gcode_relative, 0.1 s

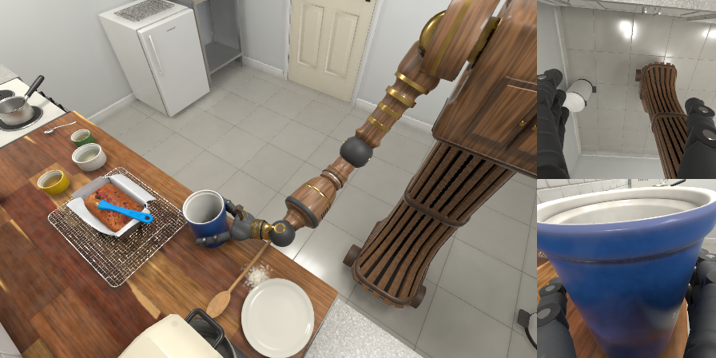R 638 -589 84, 33 -93 -17, -94 -34 0, 126, tips 0 -75 145, 23 74 147, 0 74 147, -23 74 147. L 436 370 397, 0 0 -100, 0 -100 0, 126, tips 0 76 145, 23 -74 147, 0 -74 147, -23 -74 147. Camera 875 -170 835, -50 -39 -78, -60 80 -2

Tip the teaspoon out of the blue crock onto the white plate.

T1 G91 G1 X-0.5 Y-0.2 Z0.6
T1 M100 (thumb) 0.0 3.9 -0.1
T1 M100 (index) 0.0 -3.9 0.0
T1 M100 (middle) 0.0 -3.9 0.0
T1 M100 (ring) 0.0 -3.9 0.0
